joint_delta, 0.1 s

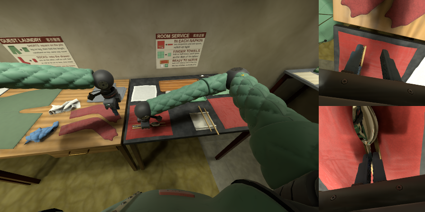R joints 81 27 -105 127 57 -84 15, 555 28 829, 26 -1 -96, -96 2 -26, 6. L joints 107 52 -115 131 89 -74 -14, 581 188 961, 1 -1 -100, 100 -1 1, 35. Torso joints 671. Base. Head -7 46. Camera 143 -7 1431, 69 -9 -72, -12 -99 0

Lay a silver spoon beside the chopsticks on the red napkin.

R498500499499498501500499 B500500500 E500500
